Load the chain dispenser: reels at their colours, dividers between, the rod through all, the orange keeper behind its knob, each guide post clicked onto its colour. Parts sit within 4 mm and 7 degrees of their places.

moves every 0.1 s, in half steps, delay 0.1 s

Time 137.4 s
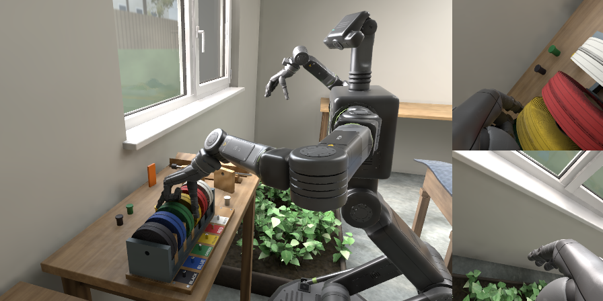C519 R568558623500600500426500567096t515488623i521606624m504606625r487607622l472604602e651553619 L470607432486597478595507469071t515511623i515396624m507456568r490459560l478462557e542553368

Lt500501500i500499500m500501505r500500502
L500486500r500500502
L500462500r500500502
L500436512500498500500m500500501r500500502
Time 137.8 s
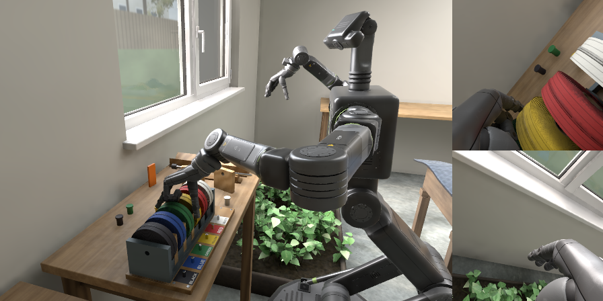C519 R568558623500600500426500567096t515488623i521606624m504606625r487607622l472604602e651553619 L470607432486597478595506469072t515512623i515394624m507457573r490459563l479461559e542553368

L500420532500496500500r500500502
L501432565500494500500e448476539
L501458593500492500500r500500501e427476561
L501484611500490500500
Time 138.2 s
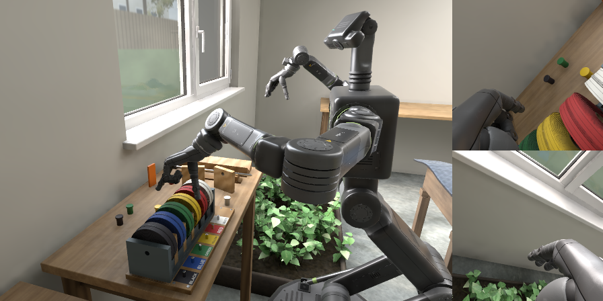C519 R568558623500600500426500567096t515488623i521606624m504606625r487607622l472604602e651553619 L471594438486597478596507471072t515512623i515395624m507457574r490459565l479461559e537550372

L500494619500488500500
L502496617500488500500
L504496620500488500500
L502496617500488500500e436488616
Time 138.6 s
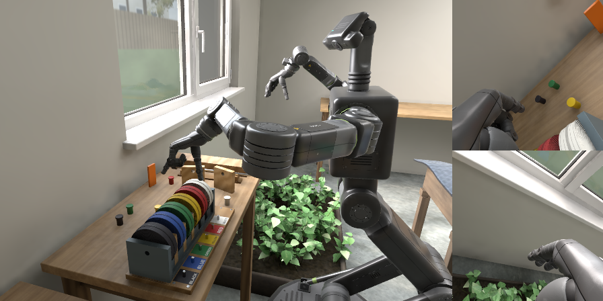C519 R568558624500600500426500567096t515488623i521606624m504606625r487607622l472604602e651553619 L471591460488597477597507478071t515512623i515395624m507457574r490459565l479461559e521547389

L502496617500488500500e445486620
L502496615500490500500e457486621
L504496616502490500500
L504494616502490500500
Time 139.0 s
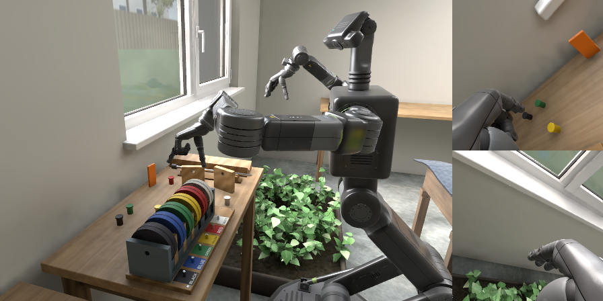C519 R568558624500600500426500567096t515488623i521606624m504606625r487607622l472604602e651552619 L472591486490596475599506487072t515512623i515395624m507457574r490459565l479461559e508545418

L504498616502488500500
L502500615500488500500
L502506615502488500500e503500628
L502528601502490500500
